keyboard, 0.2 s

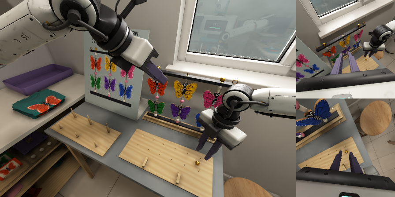R 216 450 250, -8 100 -3, 48 1 -88, 30. L 35 180 346, 55 72 43, 62 0 -79, 23. Base. Camera 1252, 0 60 80, 100 0 0

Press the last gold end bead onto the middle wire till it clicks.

R> d1 f9 s4 k2 e5 j3
